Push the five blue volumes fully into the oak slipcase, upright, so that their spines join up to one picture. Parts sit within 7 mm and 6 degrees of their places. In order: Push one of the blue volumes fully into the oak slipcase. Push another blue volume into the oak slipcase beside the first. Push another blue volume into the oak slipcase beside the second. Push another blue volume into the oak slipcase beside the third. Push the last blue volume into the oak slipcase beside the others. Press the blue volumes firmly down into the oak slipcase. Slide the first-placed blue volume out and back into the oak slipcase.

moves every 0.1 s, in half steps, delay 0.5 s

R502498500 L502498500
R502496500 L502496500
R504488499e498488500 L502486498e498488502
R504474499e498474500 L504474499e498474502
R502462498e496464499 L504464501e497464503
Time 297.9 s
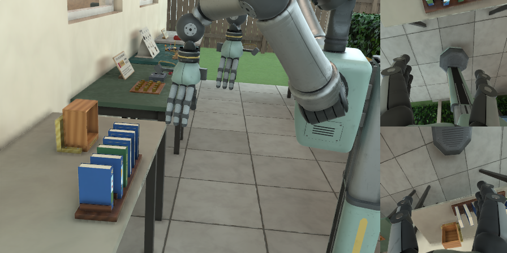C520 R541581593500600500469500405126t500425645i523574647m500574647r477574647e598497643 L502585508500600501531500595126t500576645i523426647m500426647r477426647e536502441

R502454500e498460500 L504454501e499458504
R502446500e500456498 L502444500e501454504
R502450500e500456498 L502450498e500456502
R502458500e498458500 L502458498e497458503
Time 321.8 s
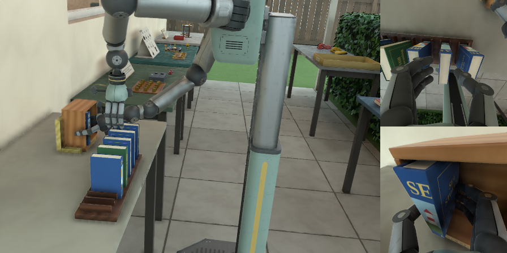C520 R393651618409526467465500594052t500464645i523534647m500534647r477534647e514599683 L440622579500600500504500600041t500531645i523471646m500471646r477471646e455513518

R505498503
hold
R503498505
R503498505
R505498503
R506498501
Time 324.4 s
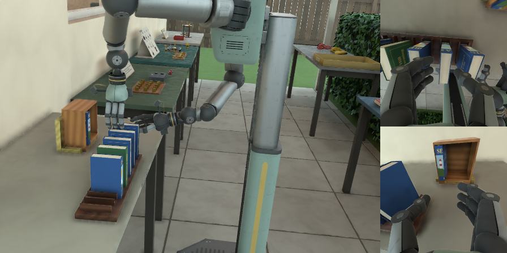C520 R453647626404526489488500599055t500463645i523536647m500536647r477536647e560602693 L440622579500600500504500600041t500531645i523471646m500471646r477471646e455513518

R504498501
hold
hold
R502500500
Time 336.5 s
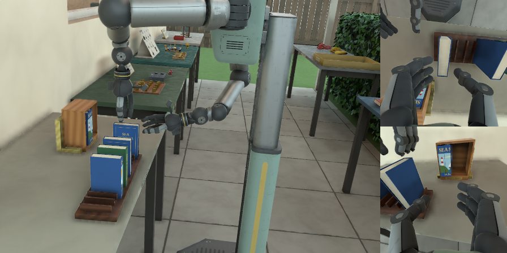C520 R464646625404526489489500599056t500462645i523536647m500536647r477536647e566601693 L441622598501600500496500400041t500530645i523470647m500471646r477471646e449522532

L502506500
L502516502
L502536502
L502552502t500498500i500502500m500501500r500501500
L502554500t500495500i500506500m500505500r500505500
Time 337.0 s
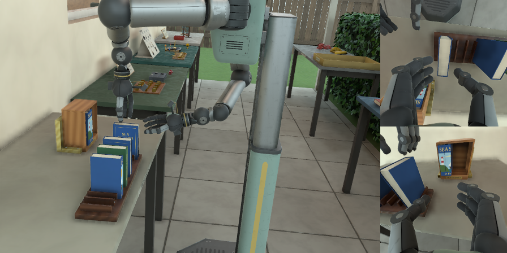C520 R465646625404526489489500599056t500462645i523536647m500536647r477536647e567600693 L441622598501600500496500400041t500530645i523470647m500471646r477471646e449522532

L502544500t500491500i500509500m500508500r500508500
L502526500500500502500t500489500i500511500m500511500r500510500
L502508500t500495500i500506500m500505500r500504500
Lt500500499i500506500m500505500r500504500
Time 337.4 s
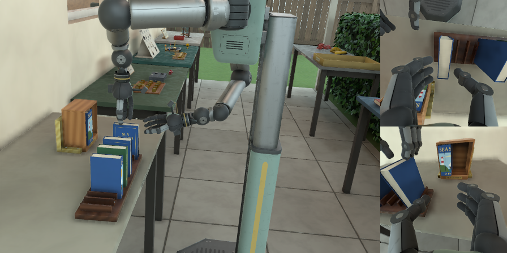C520 R465646625404526489489500599056t500462645i523536647m500536647r477536647e567600693 L441627599501600500496500400041t500530645i523470647m500471646r477471646e449525533

Lt500494498i500503499m500502500
Lt500482493i500509497m500508498r500508498
Lt500471487i500513494m500513495r500512495
Lt500469485i500516494m500515494r500515495
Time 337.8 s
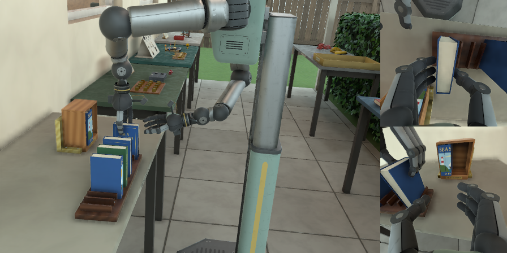C520 R465646625404526489489500599056t500462645i523536647m500536647r477536647e567600693 L441636599501600500496500400028t500524645i523478647m500478646r477478646e449531534

Lm500516494
Li500517494r500515495
L502492500
L502472500r500516494
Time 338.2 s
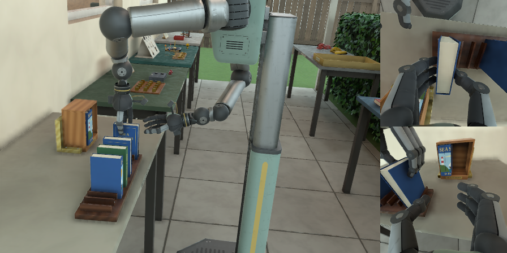C520 R465646625404526489489500599056t500462645i523536647m500536647r477536647e567600693 L441636599500600500496500400023t500521645i523481647m500481647r477480646e449531534

L502450500e497466497
R502498500 L502440500
L502442500500502500500
L502462500500508500500
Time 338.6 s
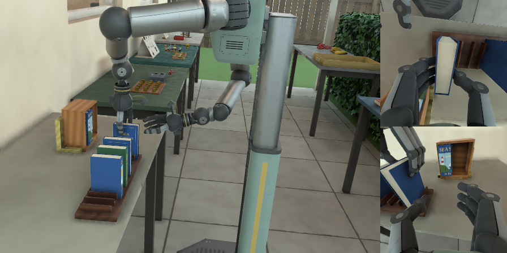C520 R465646625404526489489500599056t500462645i523536647m500536647r477536647e567600693 L441636599500600500496500400022t500520644i523481647m500481646r477480646e449531534

L502484500500518502500
L502496500499538504500
L504498501499558506500
L504496501498572508500
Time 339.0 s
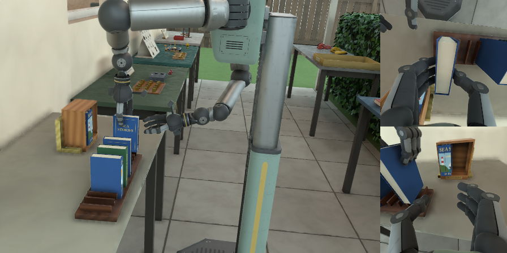C520 R465646625404526489489500599056t500462645i523536647m500536647r477536647e567600693 L441627599500600500496500400022t500520644i523481647m500481646r477480646e449526533

L504496501498576510500e499480506
L502496502496576509500
L500498508492578506500
L496498518493578503500
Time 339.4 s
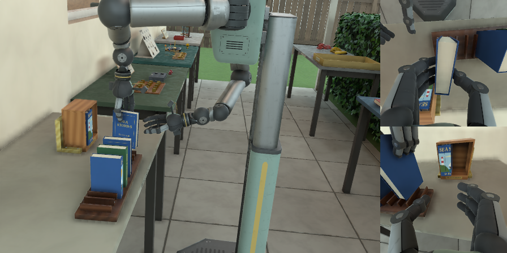C520 R465646625404526489489500599056t500462645i523536647m500536647r477536647e567600693 L441623599498600500474499403022t500520644i523481647m500481646r477480646e449522532

L492498527492576500500e492484535
L487496538492578500500e491482549
Re496498499 L485496550492578500500e492484556
L484500552492578500500e492488562
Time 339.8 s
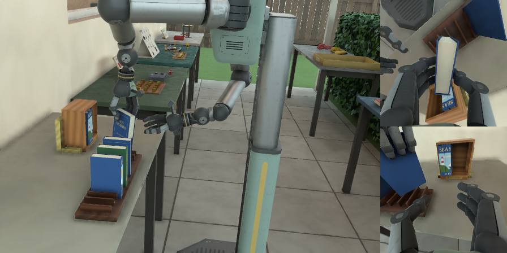C520 R465646625404526489489500599056t500462645i523536647m500536647r477536647e567601693 L441623600490600500421492439022t500520644i523481647m500481646r477480646e448518535

R502498500500500500500 L484502554494578501500e495488560
L484508552494578501500e498492565
L482510551492578500500t500472487
L483512547492576500500
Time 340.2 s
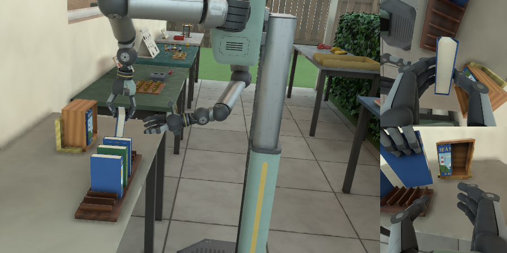C520 R465646625404526489489500599056t500462645i523536647m500536647r477536647e567601693 L438624606490600500402490486022t500520644i523481647m500481646r477480646e447516541

L484516544494576501500
L486518536493578503500
L487518530493578503500
L486516524492576500500e508490547
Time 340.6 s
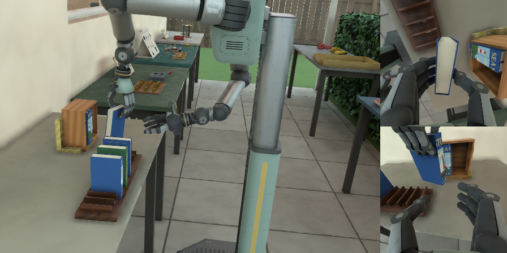C520 R465646625404526489489500599056t500462645i523536647m500536647r477536647e567601693 L434625618490600500411491544022t500520644i523481647m500481646r477480646e445513554

L487516520492576500500e507500541
L490512518494562501500e503514521
L493512515496546501500
L494506509498526502500
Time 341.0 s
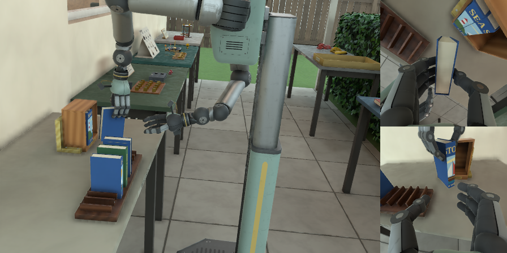C520 R465646625404526489489500599056t500462645i523536647m500536647r477536647e567601693 L431630627490599500450495586022t500520644i523481647m500481646r477480646e446513567

L497500505500510502500
L501498504
L502498502
L500498500
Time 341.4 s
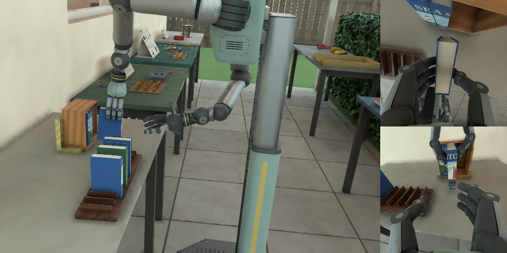C520 R465646625404526489489500599056t500462645i523536647m500536647r477536647e567601693 L428634632490599500501500600022t500520644i523481647m500481646r477480646e448514576

L498498500
hold
hold
hold
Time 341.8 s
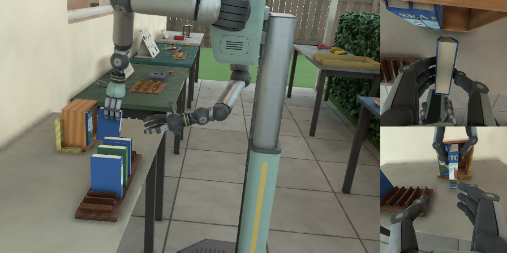C520 R465646625404526489489500599056t500462645i523536647m500536647r477536647e567601693 L427634633489599500506500600022t500520644i523481647m500481646r477480646e448514577

L500498498
R498500498 L498498498500500498500
R482502498 L494500499
R464506496 L490500500e499518496
R444510495e481502492 L484498500e499520496
R430512494e451512483 L478498497e500516500
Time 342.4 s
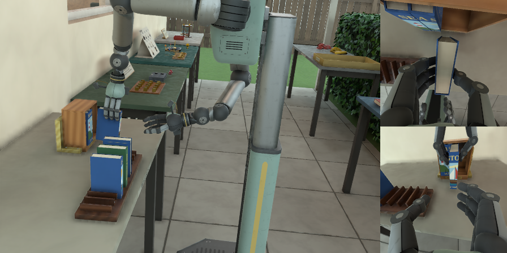C520 R465646625404526489489500599056t500462645i523536647m500536647r477536647e567601693 L426635633489599500506500600022t500520644i523481647m500481646r477480646e448515577

R421514495 L480498500500500500500
R423512495 L484498498
R437510496 L488498499
R451506497 L490500500
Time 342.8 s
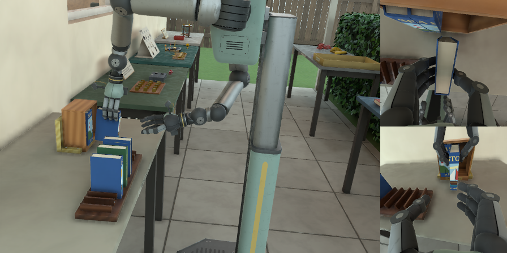C520 R459647624404526489489500599056t500462645i523536647m500536647r477536647e563602691 L424635634490600500506500600022t500520644i523481647m500481646r477480646e448517577

R468502497 L484498500499500496500m500517493
R475500501 L478496499498500491500t500479491i500513495m500513495r500512496e503520515
R473500502 L476496499498500489500t500493498i500504499m500504499r500504499e503526513
R471500502 L476496499500500490500t500501500i500499500m500499500r500499500e503522513
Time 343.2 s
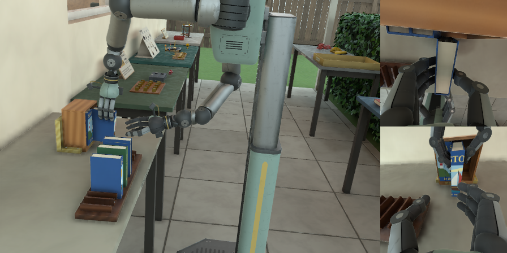C520 R444650624404526489489500599056t500462645i523536647m500536647r477536647e554604687 L420635634491600500506500600022t500520644i523481647m500481646r477480646e448519577

R480498500 L482498498501500494500e503516505
R492500500 Li500499500m500499500r500499500e500514502
R496500501 Lt500500499i500499500m500499500
R492496500 Lt500502500i500497500m500497500r500497500
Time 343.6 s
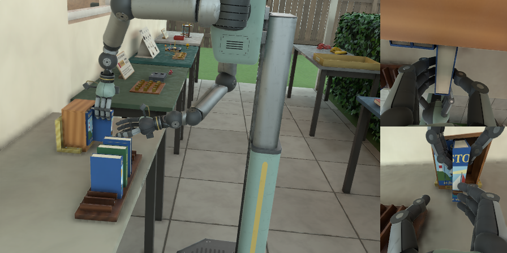C520 R435651623404526489489500599056t500462645i523536647m500536647r477536647e548604685 L417635634494600500506501600022t500520644i523481647m500481646r477480646e448520579

R477496501 Lt500507500i500493500m500493500r500493500
R458496503e462498496 Lt500509501i500492500m500493500r500491500
R446498504 L500496500t500507501r500494500
R444500504 L500492500t500504500r500498500
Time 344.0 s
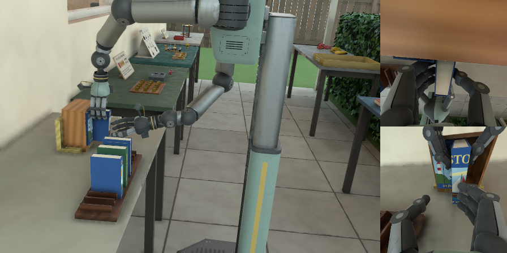C520 R431651624404526489489500599056t500462645i523536647m500536647r477536647e545605684 L413635634499600500506500600026t500523645i523479647m500479647r477478646e449524580

R446498502 L504472499
R450496503i500503501 L509450496
R459496501 L512438494
R469496501 L515438489
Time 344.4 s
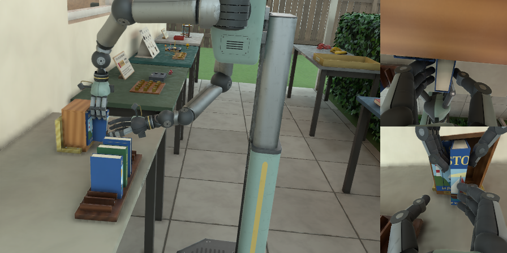C520 R426651624404526490489500599056t500462645i523534646m500536647r477536647e541605683 L414634634499600500506500600036t500527645i523474647m500474647r477473647e449524580

R478498499i500503501 L521456464
R484498498i500504502 L527480434
R483498492i500505502 L532498405
R485498486 L536504385500498498500
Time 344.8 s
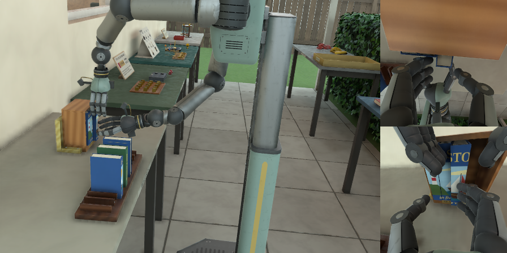C520 R415651625404526490489500599056t500462645i523534646m500536647r477536647e534604681 L414629634499600500506500600042t500531645i523471647m500471647r477470647e448519578

R485498486i500505503 L540506376
R488498489 L540506378
R500498492e493498511 L541506380500500498500
R514498493i500499503e504500517 L541506380
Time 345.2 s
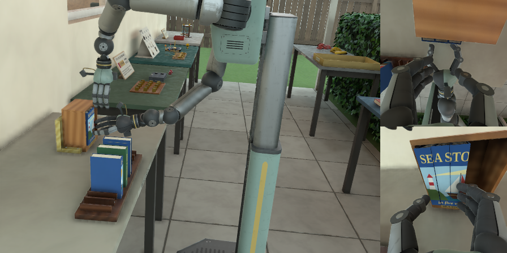C520 R412651625404525490490500599056t500462645i523534645m500536647r477536647e531604679 L418619626498600500506500600042t500531645i523471647m500471647r477471647e446512567

R528498492e517502516 L543504381e540510384
R538498486i500496500 L544502385498500498500e548518386
R526496467i500497498 L544502395e552524399
R506496448i500497498 L535502416e549524417
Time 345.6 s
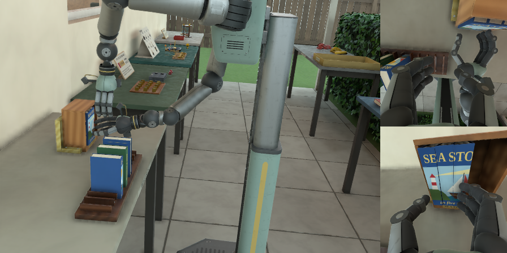C520 R412651623404525491491500600056t500462645i523539646m500536647r477536647e531604677 L427620600498600500505500600042t500531645i523471647m500471647r477471647e447509541

R490498444 L520502447
R481500455 L507500477
R475500476
R470498495 L501498504500498500500
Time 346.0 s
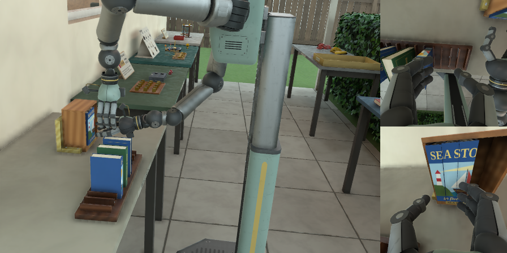C520 R416652621404526490489500599056t500463645i523539649m500536647r477536647e534605679 L435622574500600500505500600042t500531645i523471647m500471647r477471647e456510515

R473496502
R479498503 L504498501500500500500
R484498500
R486496499i500503502
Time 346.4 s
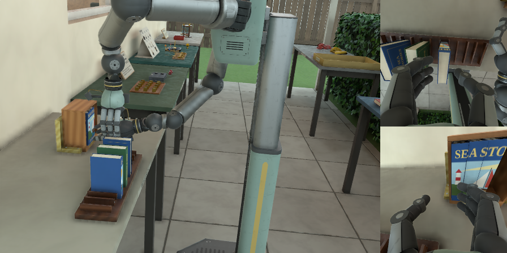C520 R415651610404526490489500599056t500463645i523535647m500536647r477536647e531604669 L440622561500600500505500600042t500531645i523471647m500471647r477471647e464513503

R496496499
R509496498i500503502
R531496501i500503502e516502518 L501498504
R552496504e529506525
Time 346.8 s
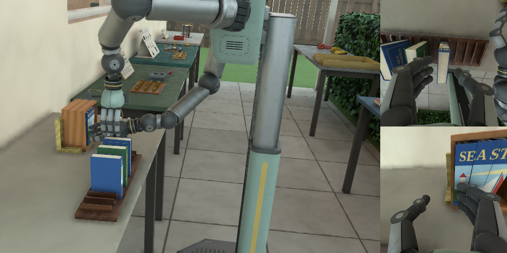C520 R410651609404526490490500599056t500463645i523534645m500536647r477536647e528603666 L440622561500600500505500600042t500531645i523471647m500471647r477471647e464513503

R567496513i500499500
R571492522 L506496501
R578490536
R587490542
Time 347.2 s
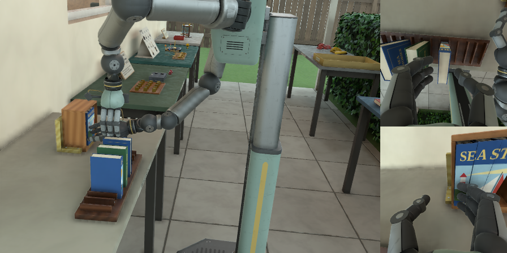C520 R411651609404526490490500599056t500463645i523536647m500536647r477536647e528604666 L439623561500600500505500600042t500531645i523471647m500471647r477471647e464513503

R590490547e562496561
R590490547e558492560
R590490547e559488556
R590488545e560482552
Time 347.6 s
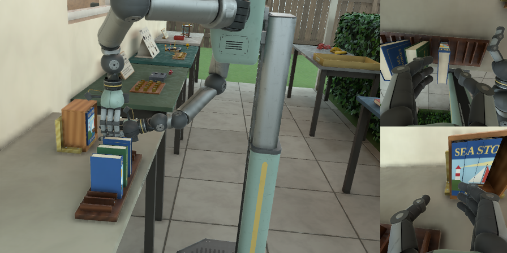C520 R423650611404526489489500599056t500463645i523537647m500536647r477536647e537605673 L440622561500600500505500600042t500531645i523471647m500471647r477471647e464513503

R587488542e556480550
R581492541e551478544
R555494529e534484530
R529496515
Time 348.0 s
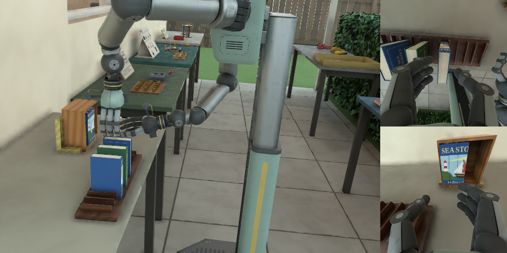C520 R442649621404526489489500599056t500463645i523536647m500536647r477536647e551604686 L439622561500600500505500600042t500531645i523471647m500471647r477471647e464513503

R513498507
hold
R502498500
hold
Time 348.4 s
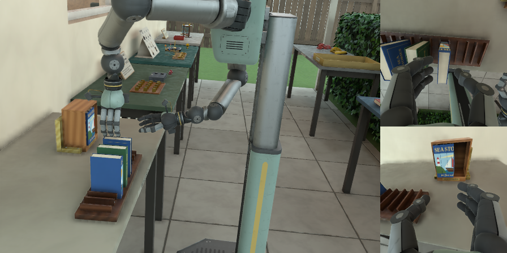C520 R463646631404527489489500599056t500463645i523536647m500536647r477536647e566599699 L440622561500600500505500600042t500531645i523471647m500471647r477471647e464513503

hold
hold
hold
L502498502
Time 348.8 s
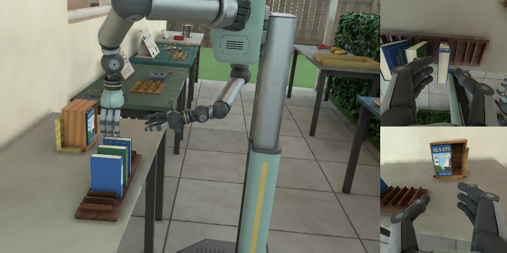C520 R465646632404526489489500599056t500463645i523536647m500536647r477536647e567599700 L439623561500600500505500600042t500531645i523471647m500471647r477471647e464513503

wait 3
L504506501
L502516500
L502536498
L502552498t500499500i500503499m500502500r500502500
L502552498t500495500i500506499m500506500r500505500
L502542500t500492500i500509500m500509500r500508500
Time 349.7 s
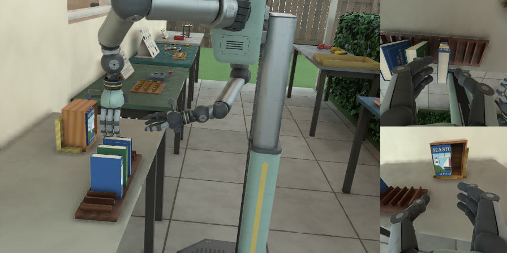C520 R465646632404526489489500599056t500463645i523536647m500536647r477536647e567599699 L439622561500600500505500600042t500531645i523471647m500471647r477471647e464513503

L504524501t500489500i500511500m500511500r500511500
L504508501t500495500i500505500m500506500r500505500
Lt500495500i500505500m500506500r500505500
Lt500499500i500501500m500501500r500501500
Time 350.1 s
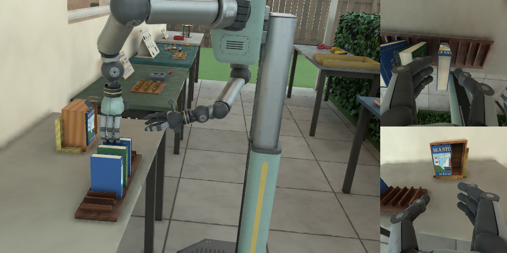C520 R465646632404526489489500599056t500463645i523536647m500536647r477536647e567599699 L440630561500600500505500600042t500531645i523471647m500471647r477471647e463517504

Lt500488496i500506498m500507498r500506498
Lt500477490i500512496m500512495r500512496
Lt500470485i500516494m500517493r500516494
L500498502
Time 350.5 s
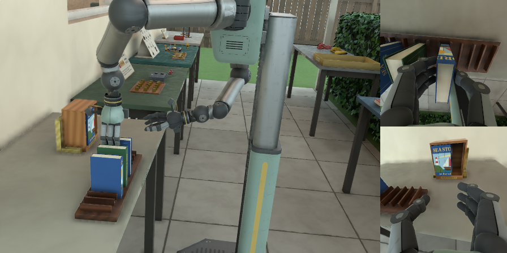C520 R465646632404526489489500599056t500463645i523536647m500536647r477536647e567599699 L439636561500600500505500600025t500523645i523480647m500480647r477480647e462521505

L500496502i500516494
L502492502
L502472500
L502450500
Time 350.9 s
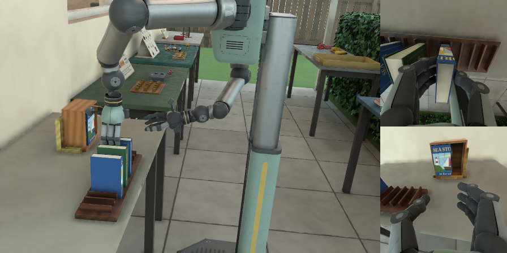C520 R465646632404526489489500599056t500463645i523536647m500536647r477536647e567599699 L440636561500600500505500600022t500521644i523482646m500482647r477481646e462521505

L503440503
L503442507
L501462515500492500500
L500484527500482502500
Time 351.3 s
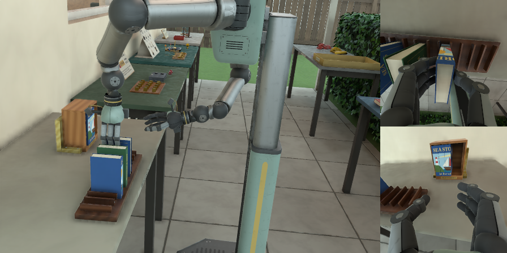C520 R465646632404526489489500599056t500463645i523536647m500536647r477536647e567599699 L439636561500600500505500600022t500521644i523482646m500482647r477481646e462521505

R502500502 L496494544499462504500e476500534
L495496560501442504500e469504544
L494496570501430504500e465510554
Re497492497 L495498575503424507500e467514556
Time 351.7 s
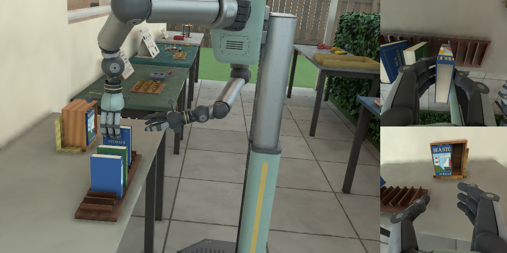C520 R465646632404526489489500599056t500463645i523536647m500536647r477536647e567599699 L439624562499600500504500600021t500521644i523482646m500482647r477481646e464515503

L496500573505422507500e469518557
L496498573505420507500
L494494572506420508500
L496496571507422506500
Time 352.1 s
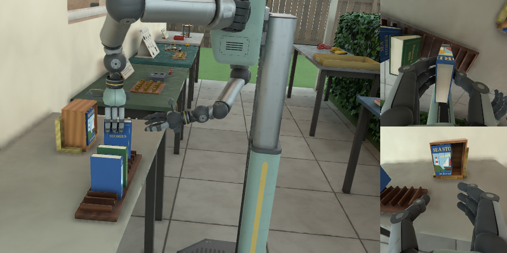C520 R465646632404526489489500599056t500463645i523536647m500536647r477536647e567598700 L438623574497600500464499593021t500521644i523482646m500482647r477481646e458516512

L494498572507422504500
L494498572507422504500
L493498574508420502500e482498572
L494498572508422502500e484492578
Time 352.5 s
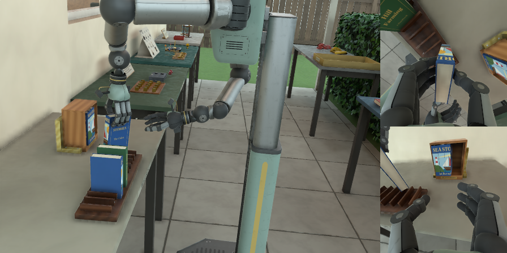C520 R465646632404526489489500599056t500463645i523536647m500536647r477536647e567599700 L436623588492600500423494563021t500521644i523482646m500482647r477481646e453519521

L494496572508422502500e490508572
L496500573508422500500e494512572
L494506570510422502500e496504573
L493510568510422502500e500514566
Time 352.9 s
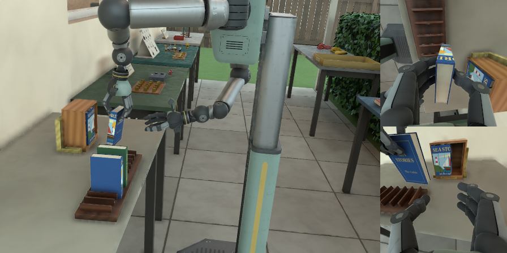C520 R465646632404526489489500599056t500463645i523536647m500536647r477536647e567599700 L435624604490599501401490509021t500521644i523482646m500482647r477481646e448524534

L492516562508422500500e504534562
L491520557508422500500e508538555
L489524547510424502500e509538543
L486524534508428502500e508524537
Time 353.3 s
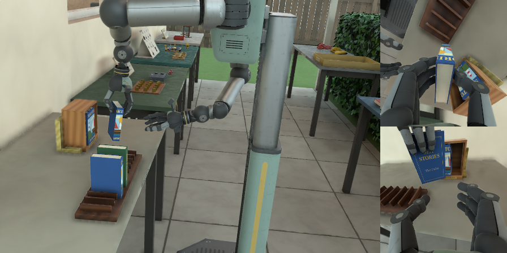C520 R465646632404526489489500599056t500463645i523536647m500536647r477536647e567598699 L433624620490600500413492452021t500521644i523482646m500482647r477481646e446524551

L486520526508442502500e506508538
L487516522506458501500e506506530
L493510515504478501500
L496502507
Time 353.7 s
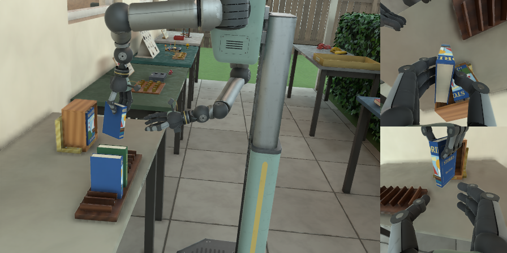C520 R465646632404526489489500599056t500463645i523536647m500536647r477536647e567598700 L431629633491600500455496411021t500521644i523482646m500482647r477481646e446530565

L497498505500500502500
L497500503500500502500
L500500502
L498498500
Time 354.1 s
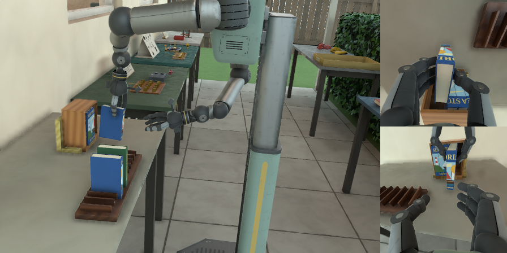C520 R465646632404526489489500599056t500463645i523536647m500536647r477536647e567599700 L428634639490600501492500400021t500521644i523482646m500482647r477481646e448533572

hold
hold
hold
hold
